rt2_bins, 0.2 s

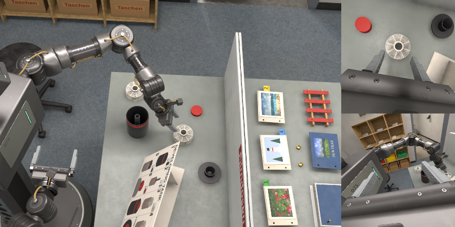R 341 -71 563, -22 96 -17, 97 22 -4, 110. L 637 398 128, 47 10 -88, 21 -98 0, 64. Base. Camera 833 -605 1965, -11 49 -86, 96 29 5

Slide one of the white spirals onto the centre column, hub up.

0 128 128 128 128 128 128 0 142 130 122 128 128 130 107 128 128 128
